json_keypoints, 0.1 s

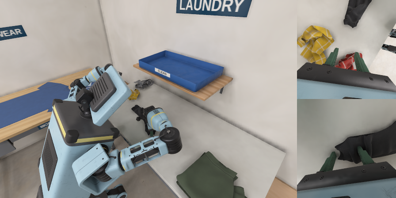R 489 -70 16, 5 8 -100, 50 86 9, 67. L 504 397 162, 11 -33 -94, -94 -33 0, 50. Base. Camera 55 -672 860, 47 65 -59, 79 -62 -6
{"right": {"points": [483.0, -80.0, 135.5, 467.4, -107.9, 11.9, 510.7, -32.9, 20.2]}, "left": {"points": [489.9, 435.6, 275.0, 470.8, 385.1, 162.4, 536.4, 408.2, 162.4]}, "base": [0.0, 0.0, 0.000]}

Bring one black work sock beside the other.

{"right": {"points": [482.9, -80.5, 132.5, 467.4, -108.0, 8.8, 510.7, -32.9, 17.3]}, "left": {"points": [490.4, 435.6, 274.8, 471.2, 385.1, 162.1, 536.8, 408.1, 162.1]}, "base": [0.0, 0.1, 0.000]}
